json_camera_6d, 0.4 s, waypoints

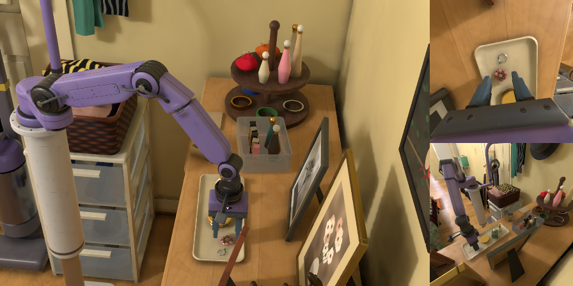R 30 226 1394, -3 80 60, -100 -5 2, 45. Camera 1062, 2 -80 -60
{"arm": {"position": [0.030, 0.226, 1.394], "rotation": [-0.044, 0.599, -0.799, -0.999, -0.050, 0.018], "gripper": 0.045}}

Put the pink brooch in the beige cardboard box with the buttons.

{"arm": {"position": [0.030, 0.245, 1.409], "rotation": [-0.045, 0.599, -0.799, -0.999, -0.050, 0.019], "gripper": 0.045}}
